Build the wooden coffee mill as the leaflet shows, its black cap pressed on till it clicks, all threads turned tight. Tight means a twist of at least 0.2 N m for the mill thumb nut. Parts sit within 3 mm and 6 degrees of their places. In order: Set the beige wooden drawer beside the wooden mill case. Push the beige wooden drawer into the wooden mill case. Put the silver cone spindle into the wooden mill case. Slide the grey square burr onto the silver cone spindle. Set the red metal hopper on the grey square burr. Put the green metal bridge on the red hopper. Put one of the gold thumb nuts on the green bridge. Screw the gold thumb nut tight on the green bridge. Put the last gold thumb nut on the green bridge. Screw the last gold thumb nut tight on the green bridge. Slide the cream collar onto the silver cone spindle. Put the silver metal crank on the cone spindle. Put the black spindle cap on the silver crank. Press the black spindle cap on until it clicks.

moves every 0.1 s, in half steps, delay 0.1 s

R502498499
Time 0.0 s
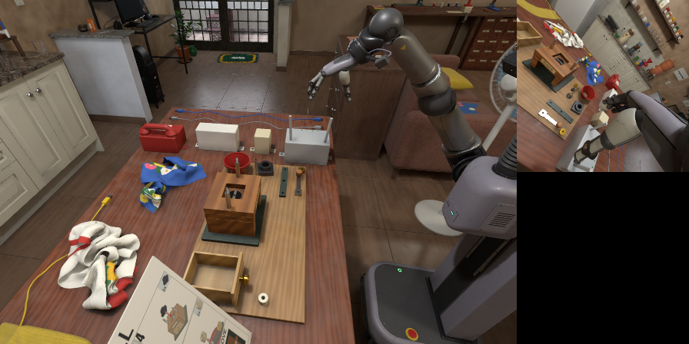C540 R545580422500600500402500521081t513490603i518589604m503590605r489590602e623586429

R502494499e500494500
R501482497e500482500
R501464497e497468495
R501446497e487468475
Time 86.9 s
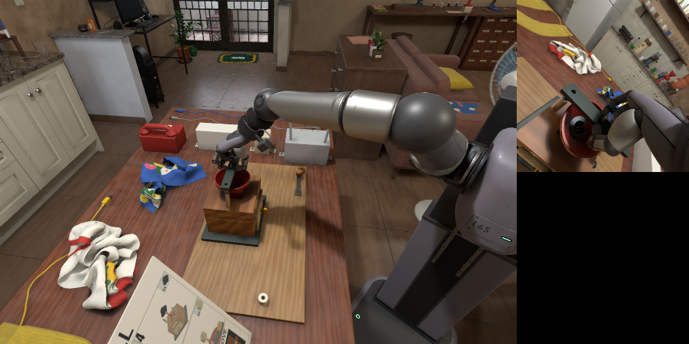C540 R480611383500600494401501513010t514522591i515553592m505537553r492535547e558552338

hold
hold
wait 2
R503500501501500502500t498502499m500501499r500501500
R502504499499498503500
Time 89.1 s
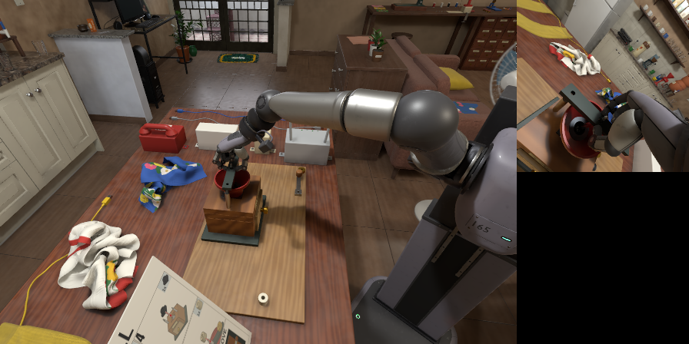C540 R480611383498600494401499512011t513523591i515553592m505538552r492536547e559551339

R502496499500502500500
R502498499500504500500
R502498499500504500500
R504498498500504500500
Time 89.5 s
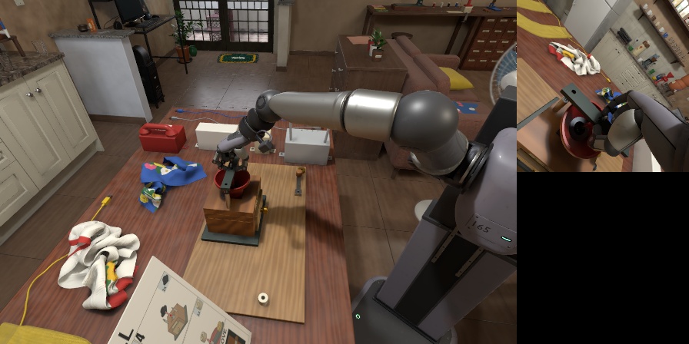C540 R479611383498600494401499513011t514522591i515553592m505538552r492536547e559551338

R504498498499506498500
hold
R502502499
R502506499498502501500
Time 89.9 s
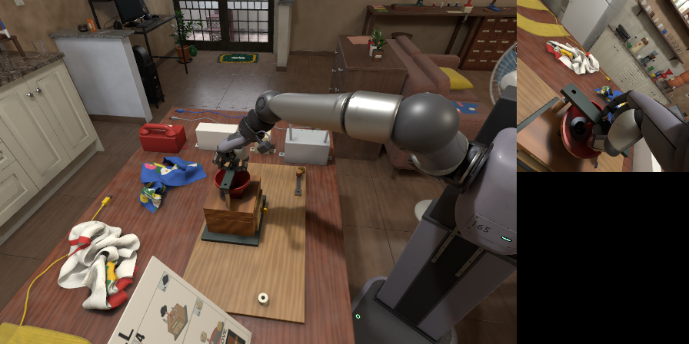C540 R480611383499600493401500516011t514522591i515553592m505538552r492536547e559552338

hold
hold
hold
R502494499
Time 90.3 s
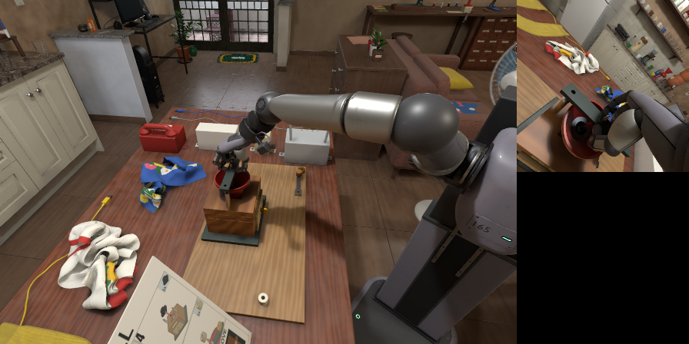C540 R480612383498600492401499517011t514523591i515553592m505538552r492536547e559552338

R502490499
R502488499
hold
hold
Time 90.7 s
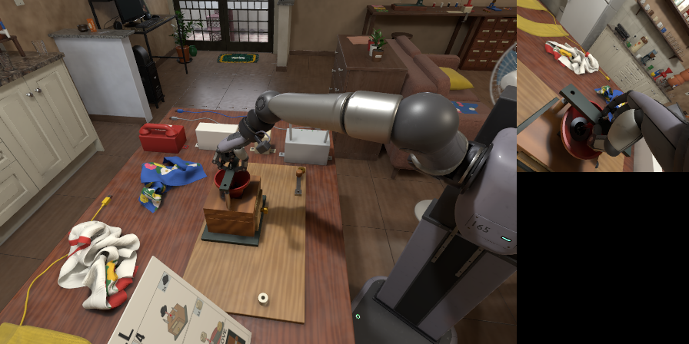C540 R479611383498600492401500517011t514522591i515553592m505538552r492536547e559551338

hold
hold
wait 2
R504498500500498500500
R503498501498496501500
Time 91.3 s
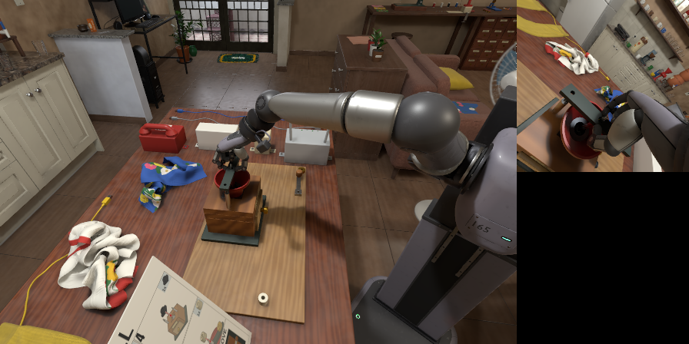C540 R479611383498600492401500517011t514522591i515553592m505538552r492536547e559551338

R503500501
R503500501496496502500
R504504500e495502503
R504506500
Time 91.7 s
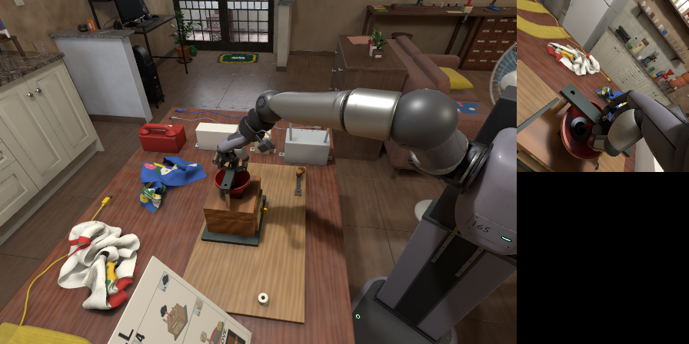C540 R479612383498600491401499515011t514522591i515553592m505538552r492536547e559551339

R504506500500498500500
hold
hold
hold
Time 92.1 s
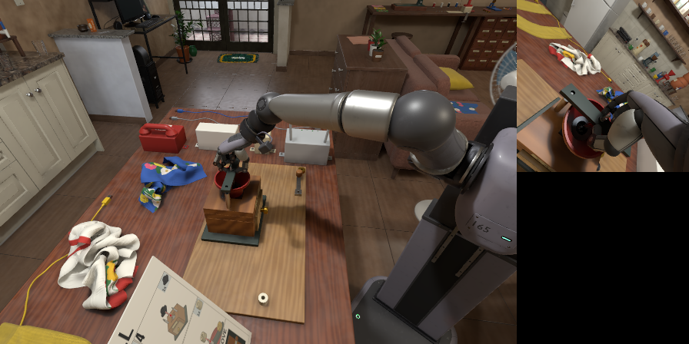C540 R480613383498600491401499514011t514522591i515553592m505538552r492536547e558551339

R502504499
R502510499
R503516501
R503516501
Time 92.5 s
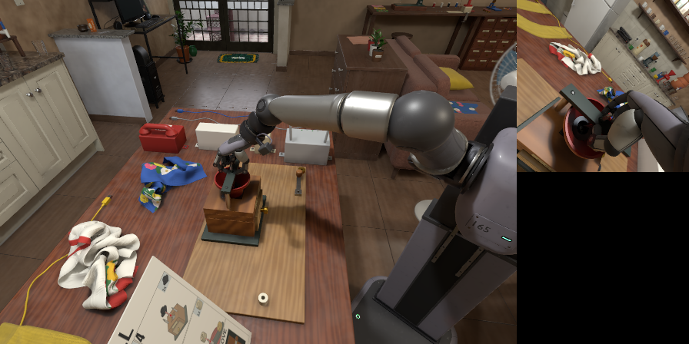C540 R480614383498600491401499513011t514522591i515553592m505538552r492536547e558551339

hold
hold
R504498498
hold
hold
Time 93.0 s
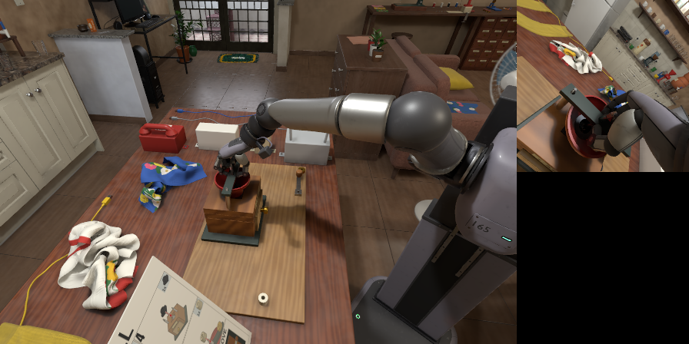C540 R480616383498600491401499514011t514522591i515553592m505538552r492536547e557552339

hold
Ri501495498
Rt500501500i500498500
Rt500499500i500501500
Rt500497500i500502500
Rt500496499i500503499
Rt499495500i499504500
Rt500498500i499506500m500499504r500499504
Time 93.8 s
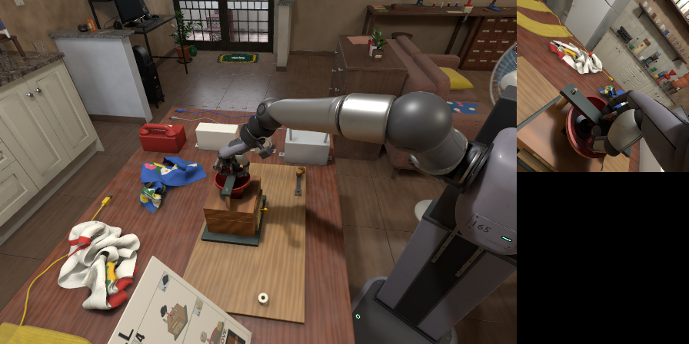C540 R480616383498600491401499513015t514520591i515555592m505538552r492536547e557552339

Rm500500505
R502496499m500500505r500499504
R502484499m500500505r500499504
R502468499m500499504r500499504
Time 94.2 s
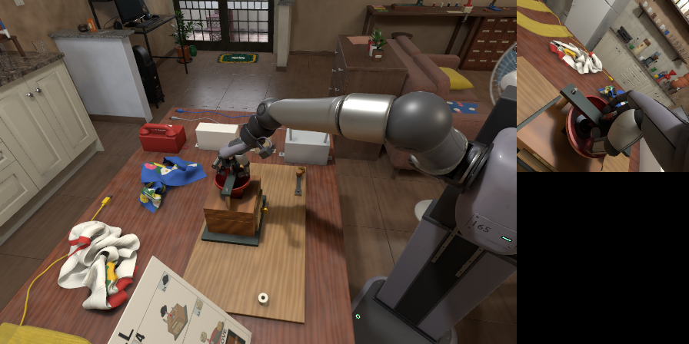C540 R480616383498600491401499513019t514518591i514561592m505538557r492535551e557552339

R503450501m500499504r500499503
R503440501e511490499
R502444499
R502454499r500500501
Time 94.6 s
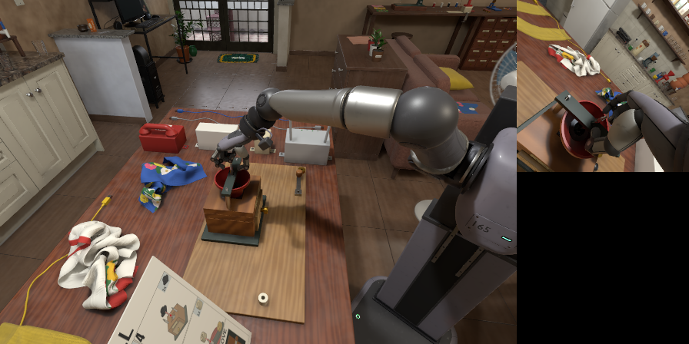C540 R480609383498600491401499513019t514518591i514561592m505537562r492534555e559550339

R502472499
hold
R504494498
hold
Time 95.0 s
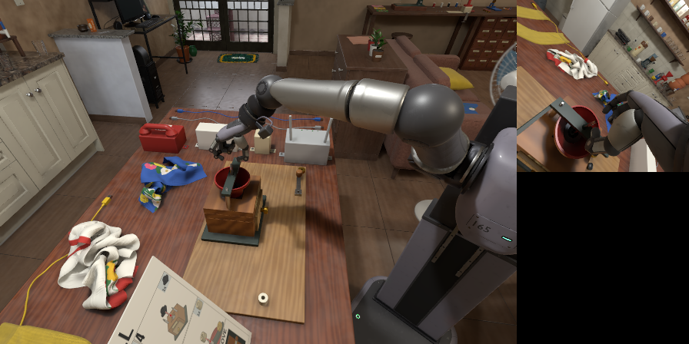C540 R480603383498600491401499513019t514518591i514561592m505537562r492534556e560549339

hold
hold
Rt500499503i500503504m500500503
Rt500491510i501512511m499504519
Rt501480513i503521512m499523537
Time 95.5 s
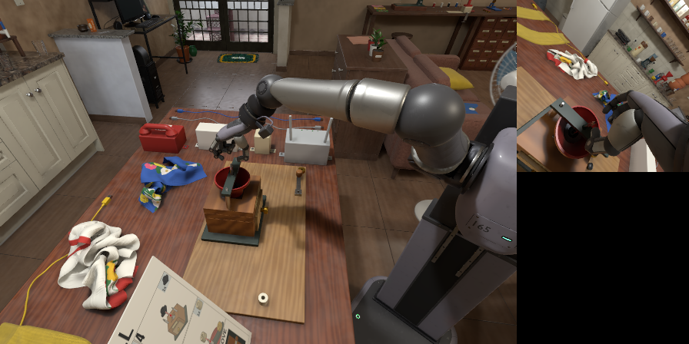C540 R480603383498600491401499513019t514517591i514562593m505537563r492534556e560549339

Rt501476509i504523507m500544537
Rt499482503i505512502m501546522
Rt498491499i504506499m501532505
Rt498496499m501515500
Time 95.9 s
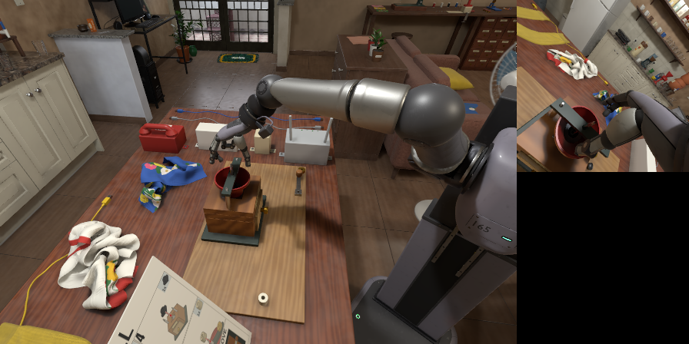C540 R480603383498600491401499513068t515496605i517586605m504567604r492534556e560549339

hold
Ri500501500m500502500
hold
R501498502t500504501i500493501m500496499
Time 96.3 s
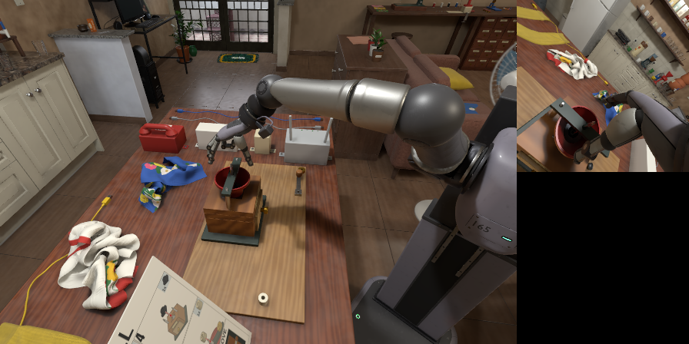C540 R480603383498600491401499513081t513490603i520589604m505590606r492534556e560549339

R499502512500492500500t500512501i500485501m500488500
R498504526503484501500t500512501i500486501m500488500
R494508541503472501500t500512500i500488500m500487500
R492510554505464502500t500511500i500489500m500488500
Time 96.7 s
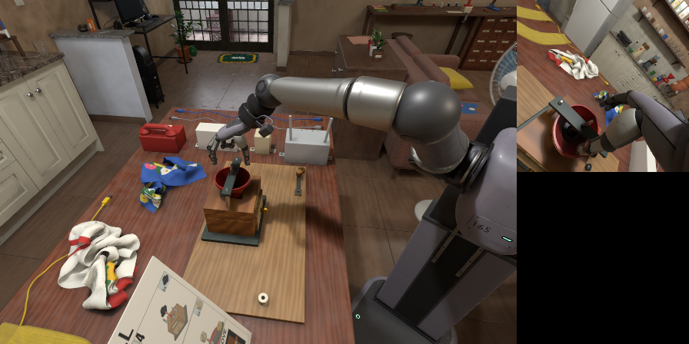C540 R479604385498600491400499509066t513499605i520576605m505580605r492534556e559548342

R492512563505458502500t500511500i500496500m500489500e463490580
R493514565505456502500t500506500i500496500m500495500e462498583
R491514565505456502500t500499500i500499500m500499500
R490514564505456502500t500503500i500496500m500498500r500500499
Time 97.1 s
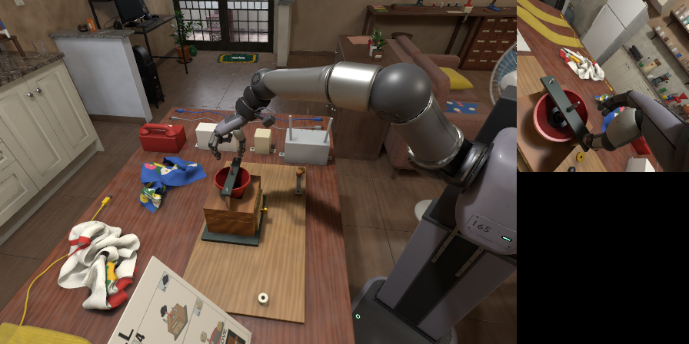C540 R478606395500600494401499486044t513511605i520568605m505567605r492534556e553546355

R491512565505456502500t500502500i500499500m500499500r500499500
R491512565505456502500t500504500i500498500m500498500r500500499
R491514565505456502500t500501500i500501500r500500501
R491522561505458502500
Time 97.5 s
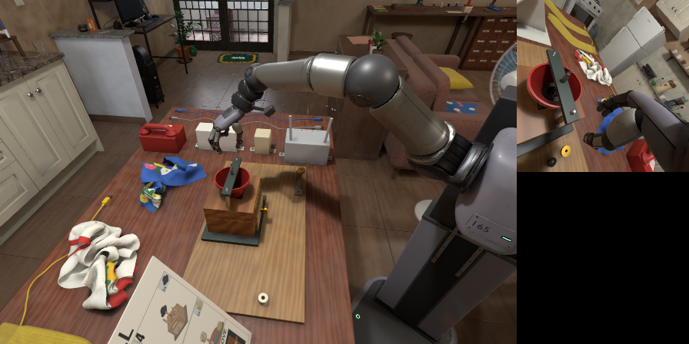C540 R476608405500600496407499463041t513513605i520565605m505566605r492534555e548548370

R494544548504466500500i500501500
R497568533503476501500m500501500e473544548
R500596518503486501500r500500499e473546530
R501616506e474548523
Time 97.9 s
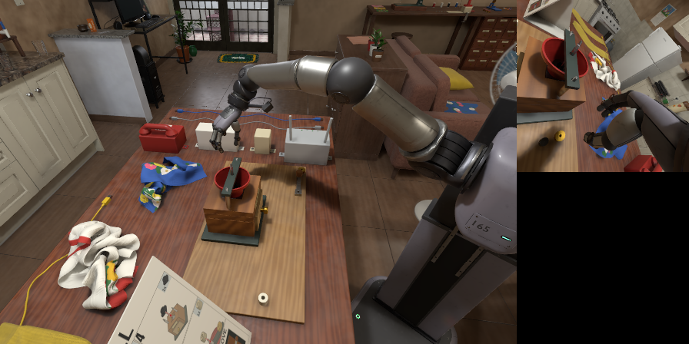C540 R474614416501600499419500442040t513513605i520566605m505565605r492534556e543554383

R503624501e475550522
R502620499e478550523
R502600499e482544521
R504576498e487536518
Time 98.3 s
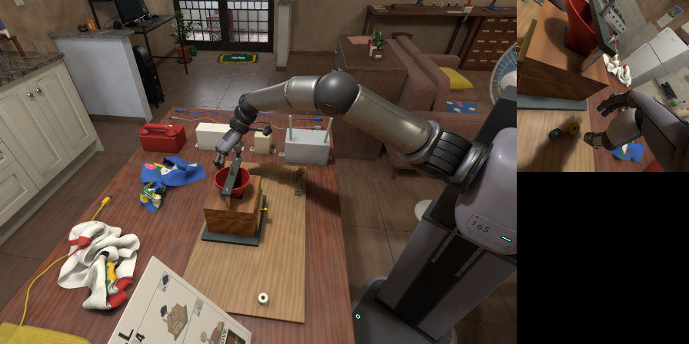C540 R474634417500600500421500438040t513513605i520566605m505566605r492534555e539562387

R504544498
hold
hold
hold
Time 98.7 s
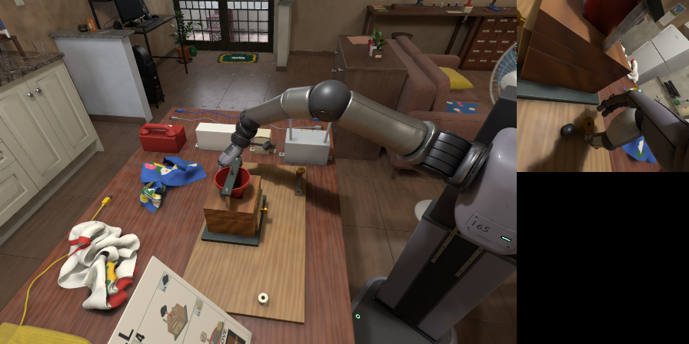C540 R474647417500600500421500439040t513513605i520566605m505566605r492534555e537567389

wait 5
R501498497
hold
hold
hold
R501510497
R503520496
R504528498
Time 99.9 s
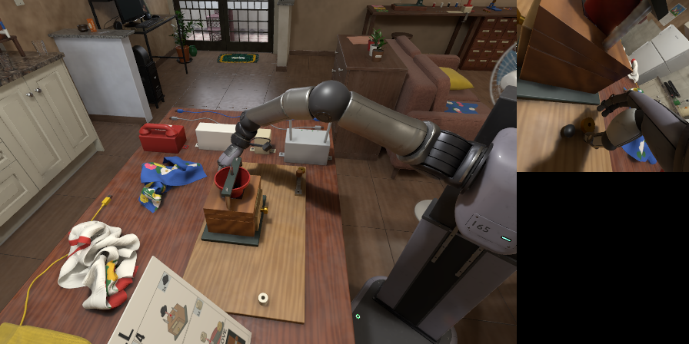C540 R474648417500600500421500439040t513513605i520566605m505566605r492534555e537567389

R504526498
R502518499
hold
R502500499498500501500
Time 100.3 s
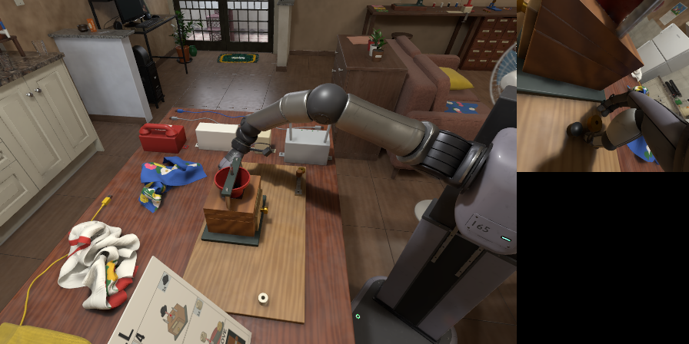C540 R474652417500600500421500439040t513513605i520566605m505566605r492534555e537569390

hold
R502498499
Rt500504500i500496500m500496500
Rt500505500i500495500m500495500
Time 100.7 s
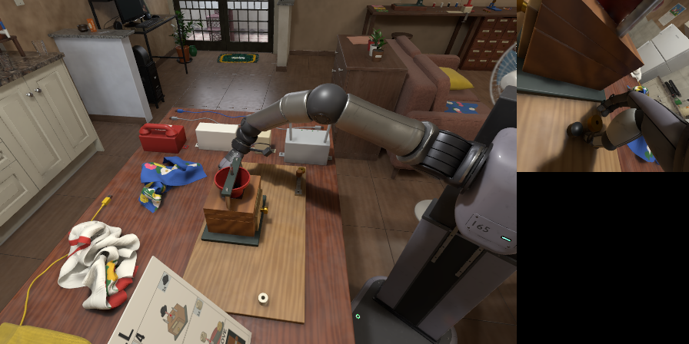C540 R474652417500600500421500439040t513513605i520566605m505566605r492534555e537569391

Rt500505500i500495500m500495500
Rt500505500i500494500m500495500
Rt500504500i500494500m500495500
Rt500504500i500494500m500495500
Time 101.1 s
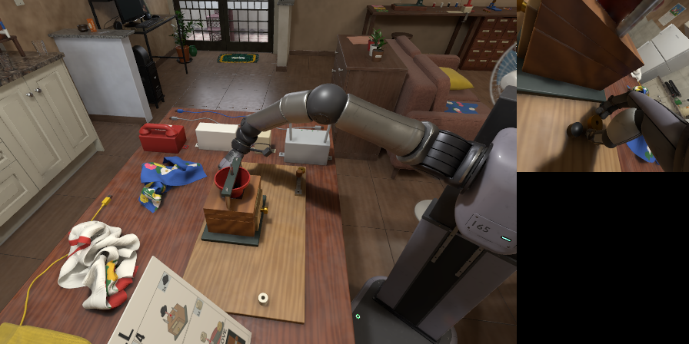C540 R474653417500600500421500439027t513519605i520559606m505559605r492534555e537570391

Rt500505500i500494500m500495500
Rt500505500i500494500m500495500
Rt500500499i500499500m500495500
Rt500507498i499496499m500498499
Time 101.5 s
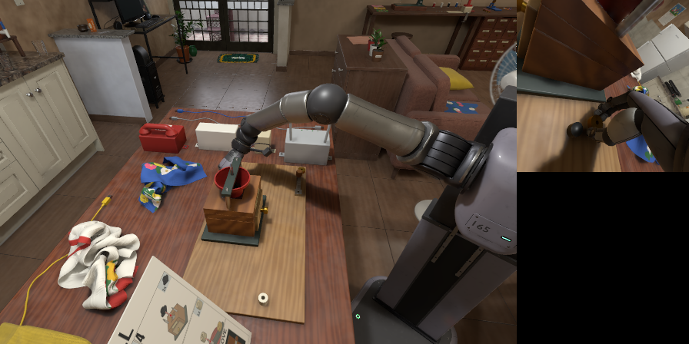C540 R474652417500600500421500439020t513521605i520554606m505554606r492534555e537570391

Rt501515496i499493498m500496498r500500498
Rt502518495i499492497m500495497
R502494499t502513497i499493498m500496498r500500497
R502476499
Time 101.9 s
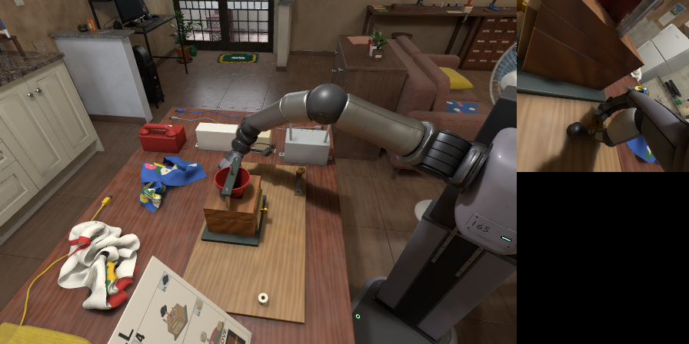C540 R474653417500600500421500439018t512523604i521554606m505554605r492534553e537570391

R503452496m500495498r500500498
R504422491500498500500r500500498
R506398486500496500500e515452468
R509384482500494500500t502513496i498492497r500500498e519448463
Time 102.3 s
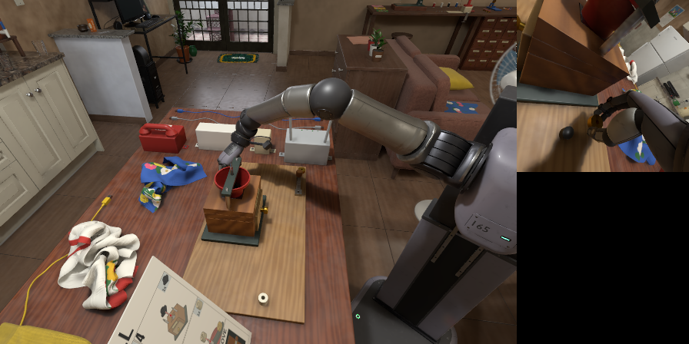C540 R474644416500600499421499438019t513523604i520554606m506554605r492534551e538566389

R508378480500494500500t502514496r500501498e523448466
R509376479500494500500t502516495i498491497m499494497r500501498e525452471
R509376479500492500500t502517495i499490497m499493497r500501498
R515386468502488499500
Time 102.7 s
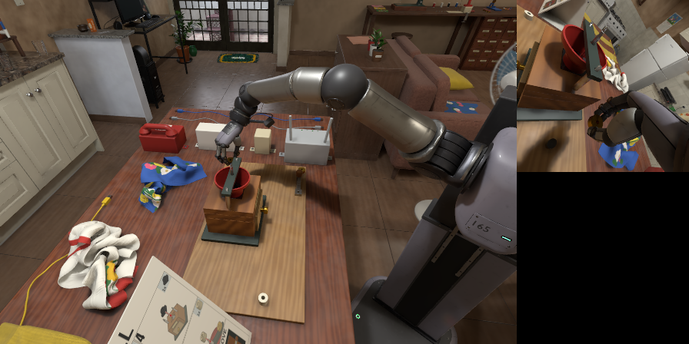C540 R475622413500600499424499435018t513523604i520554605m505554605r492535548e542556383

R519398454500482500500r500501499
R527422434500476500500
R532446423500472500500e526466455
R527478432500476500500e517480459
